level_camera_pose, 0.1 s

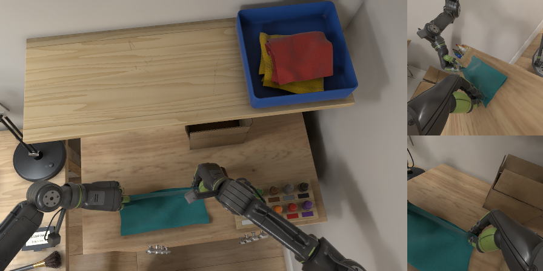R -5 1006 183, -31 93 -21, -17 17 97, 0, tips 17 38 125, 24 53 127, 7 53 126, -10 42 58, -22 41 52. L -228 1003 146, 12 97 21, -99 10 9, 0, tips 15 -43 125, 24 -55 126, 6 -55 126, -10 -42 58, -22 -41 52. Base. Camera 1044, 1 95 32, 100 -1 0
R499751296469593479483517597000t500500500i500500500m500500500r500500500l500500500 L443751286512597521401510509000t500500500i500500500m500500500r500500500l500500500 B500500500

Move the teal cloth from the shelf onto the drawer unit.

R499751297469593479483517597046t498476500i501525499m499523500r500499505l500499504 L442750286512597521401510509044t500528499i500479499m500478499r500502507l501502507
